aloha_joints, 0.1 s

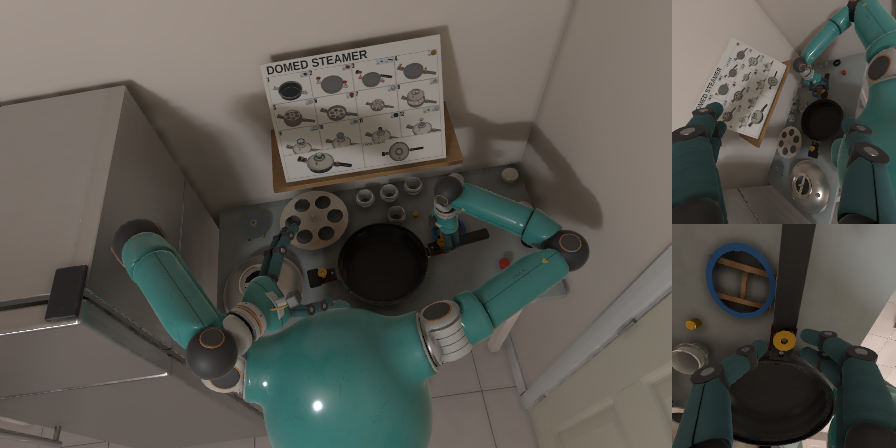R joints 65 89 -47 122 -84 90 33, 375 -323 956, -3 0 -100, -95 -30 3, 36, tips 0 -27 146, 12 26 146, -12 26 147. L joints 158 49 -23 118 -68 109 -48, 103 10 1434, 70 -55 -45, -67 -29 -68, 126, tips 0 75 145, 12 -74 147, -12 -74 147. Torso joints 465. Base. Camera -279 -93 2178, 53 5 -85, -11 -99 -12
[2.763, 0.851, -0.409, 2.064, -1.183, 1.903, -0.829, 1.00, 0.000, 0.075, 0.145, 0.012, -0.074, 0.147, -0.012, -0.074, 0.147, 1.128, 1.547, -0.819, 2.134, -1.463, 1.568, 0.574, 0.29, 0.000, -0.027, 0.146, 0.012, 0.026, 0.146, -0.012, 0.026, 0.147, 0.465, 0.000, 0.000, 0.000]

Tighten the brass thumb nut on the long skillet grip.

[2.763, 0.851, -0.409, 2.064, -1.183, 1.903, -0.829, 1.00, 0.000, 0.075, 0.145, 0.012, -0.074, 0.147, -0.012, -0.074, 0.147, 1.128, 1.547, -0.819, 2.136, -1.466, 1.567, 0.577, 0.29, 0.000, -0.028, 0.145, 0.012, 0.026, 0.146, -0.012, 0.026, 0.147, 0.465, 0.000, 0.000, 0.000]
